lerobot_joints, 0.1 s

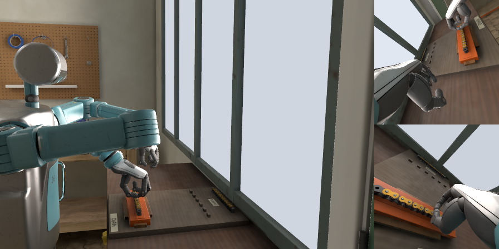R joints 110 9 -104 129 61 -104 135, 403 -29 61, 7 -2 -100, 96 -28 7, 0, tips 16 41 106, 19 50 107, 7 45 63. L joints 121 70 -113 118 102 -47 -13, 473 240 89, 0 0 -100, -57 82 0, 11, tips 17 -28 107, 17 -66 108, 6 -43 74. Torso joints 233. Base. Camera 310 -1067 445, 24 96 -13, 97 -24 1
{"right_j1.pos": 110.3, "right_j2.pos": 8.9, "right_j3.pos": -103.9, "right_j4.pos": 128.5, "right_j5.pos": 60.8, "right_j6.pos": -104.3, "right_j7.pos": 135.2, "right_grip.pos": 0, "right_thumb_x.pos": 16.1, "right_thumb_y.pos": 40.9, "right_thumb_z.pos": 105.9, "right_index_x.pos": 19.5, "right_index_y.pos": 50.3, "right_index_z.pos": 107.3, "right_middle_x.pos": 6.8, "right_middle_y.pos": 45.3, "right_middle_z.pos": 62.9, "left_j1.pos": 121.3, "left_j2.pos": 69.8, "left_j3.pos": -113.2, "left_j4.pos": 117.5, "left_j5.pos": 102.2, "left_j6.pos": -46.8, "left_j7.pos": -12.8, "left_grip.pos": 12, "left_thumb_x.pos": 17.1, "left_thumb_y.pos": -28.5, "left_thumb_z.pos": 106.6, "left_index_x.pos": 17.3, "left_index_y.pos": -65.9, "left_index_z.pos": 108.1, "left_middle_x.pos": 6.2, "left_middle_y.pos": -43.3, "left_middle_z.pos": 74.1, "t1.pos": 233.3, "forward.pos": 0.0, "left.pos": 0.0, "turn_left.pos": 0.0}

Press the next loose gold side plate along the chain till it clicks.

{"right_j1.pos": 111.1, "right_j2.pos": 11.9, "right_j3.pos": -105.6, "right_j4.pos": 131.4, "right_j5.pos": 59.9, "right_j6.pos": -103.1, "right_j7.pos": 135.6, "right_grip.pos": 0, "right_thumb_x.pos": 20.1, "right_thumb_y.pos": 54.9, "right_thumb_z.pos": 97.0, "right_index_x.pos": 22.4, "right_index_y.pos": 38.2, "right_index_z.pos": 99.2, "right_middle_x.pos": 6.7, "right_middle_y.pos": 44.8, "right_middle_z.pos": 63.6, "left_j1.pos": 121.1, "left_j2.pos": 69.7, "left_j3.pos": -113.2, "left_j4.pos": 117.4, "left_j5.pos": 102.1, "left_j6.pos": -46.7, "left_j7.pos": -12.9, "left_grip.pos": 12, "left_thumb_x.pos": 17.0, "left_thumb_y.pos": -28.6, "left_thumb_z.pos": 106.7, "left_index_x.pos": 17.1, "left_index_y.pos": -65.8, "left_index_z.pos": 108.1, "left_middle_x.pos": 6.6, "left_middle_y.pos": -43.5, "left_middle_z.pos": 74.3, "t1.pos": 233.7, "forward.pos": 0.0, "left.pos": 0.0, "turn_left.pos": 0.0}
